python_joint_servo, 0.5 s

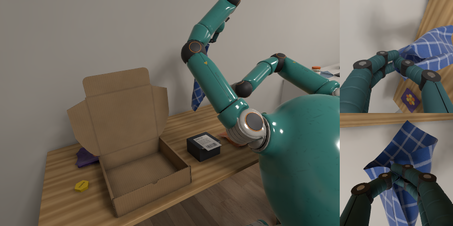R joints 146 26 -83 114 44 -104 20, 501 128 1030, 94 11 -31, -12 99 -2, 0, tips 0 -4 145, 12 0 146, -12 2 147. L joints 168 56 -76 75 -96 107 -109, 558 137 1301, 73 13 -67, -61 -31 -73, 0, tips 0 4 145, 12 -4 147, -12 -7 145. Torso joints 324. Base. Camera -398 628 1362, 89 -25 -39, -30 -95 -9
right.servo_j([2.552, 0.449, -1.452, 1.993, 0.776, -1.811, 0.344])
right.gripper.move(0.000)
right.move_thumb(0.000, -0.004, 0.145)
right.move_index(0.012, 0.000, 0.146)
right.move_middle(-0.012, 0.002, 0.147)
left.servo_j([2.933, 0.975, -1.325, 1.317, -1.681, 1.866, -1.906])
left.gripper.move(0.000)
left.move_thumb(0.000, 0.004, 0.145)
left.move_index(0.012, -0.004, 0.147)
left.move_middle(-0.012, -0.007, 0.145)
torso.move(0.324)
base.move(0.000, 0.000, 0.000)

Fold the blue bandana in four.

right.servo_j([2.547, 0.585, -1.429, 2.100, 0.817, -1.765, 0.244])
right.move_thumb(0.000, 0.022, 0.127)
right.move_index(0.012, -0.021, 0.134)
right.move_middle(-0.012, -0.021, 0.134)
left.servo_j([2.931, 0.975, -1.319, 1.314, -1.681, 1.877, -1.753])
left.move_thumb(0.000, -0.023, 0.127)
left.move_index(0.012, 0.020, 0.134)
left.move_middle(-0.012, 0.013, 0.135)
